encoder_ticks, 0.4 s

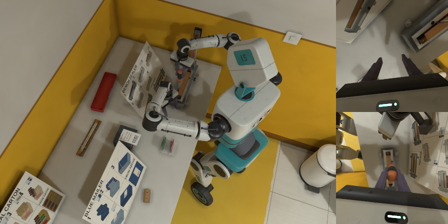R joints 102 1 -84 68 99 -100 142, 478 40 238, 0 0 -100, 96 28 0, 29. L joints 108 45 -121 110 -72 69 53, 390 187 77, -15 -11 -98, -5 -99 11, 72. Torso joints 328. Base. Camera -275 925 1788, 34 -36 -87, -68 -73 4
3211,2062,1092,2827,3177,908,3669,29,3281,2560,670,3299,1230,2827,2649,72,328,0,0,2048

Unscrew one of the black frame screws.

3202,2065,1089,2835,3171,915,3672,0,3281,2560,670,3299,1230,2827,2649,72,329,0,0,2048
